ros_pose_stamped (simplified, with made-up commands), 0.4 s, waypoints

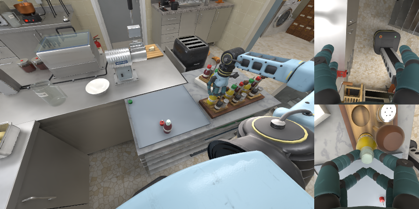R 357 -547 128, 0 0 -100, -94 33 0, 17, tips 19 -16 130, 19 17 131, -19 5 126, -19 -6 126. L 357 359 357, 0 0 -100, 0 -100 0, 112, tips 19 66 131, 19 -66 131, -19 -66 131, -19 66 131. Base. Head -30 52. Camera 117 -38 612, 53 -31 -79, -50 -87 0
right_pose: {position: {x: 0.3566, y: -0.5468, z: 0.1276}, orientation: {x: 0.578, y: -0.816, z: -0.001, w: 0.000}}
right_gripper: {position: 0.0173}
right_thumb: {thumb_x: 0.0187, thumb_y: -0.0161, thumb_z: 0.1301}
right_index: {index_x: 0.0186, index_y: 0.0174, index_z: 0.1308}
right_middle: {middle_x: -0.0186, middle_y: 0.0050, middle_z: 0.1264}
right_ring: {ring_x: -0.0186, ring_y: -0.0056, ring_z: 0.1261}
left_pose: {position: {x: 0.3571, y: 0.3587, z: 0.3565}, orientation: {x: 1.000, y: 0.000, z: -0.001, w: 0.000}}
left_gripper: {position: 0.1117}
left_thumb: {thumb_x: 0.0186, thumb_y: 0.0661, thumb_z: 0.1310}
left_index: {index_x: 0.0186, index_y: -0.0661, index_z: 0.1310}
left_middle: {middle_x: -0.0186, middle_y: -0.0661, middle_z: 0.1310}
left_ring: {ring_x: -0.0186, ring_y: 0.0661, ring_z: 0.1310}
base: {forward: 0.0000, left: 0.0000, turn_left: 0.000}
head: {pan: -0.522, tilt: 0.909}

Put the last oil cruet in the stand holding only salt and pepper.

right_pose: {position: {x: 0.3564, y: -0.5465, z: 0.1159}, orientation: {x: 0.578, y: -0.816, z: 0.000, w: 0.001}}
right_gripper: {position: 0.0024}
right_thumb: {thumb_x: 0.0187, thumb_y: 0.0031, thumb_z: 0.1219}
right_index: {index_x: 0.0186, index_y: -0.0141, index_z: 0.1142}
right_middle: {middle_x: -0.0186, middle_y: -0.0113, middle_z: 0.1170}
right_ring: {ring_x: -0.0186, ring_y: 0.0107, ring_z: 0.1169}
left_pose: {position: {x: 0.3569, y: 0.3588, z: 0.3565}, orientation: {x: 1.000, y: 0.000, z: -0.001, w: 0.000}}
head: {pan: -0.521, tilt: 0.908}
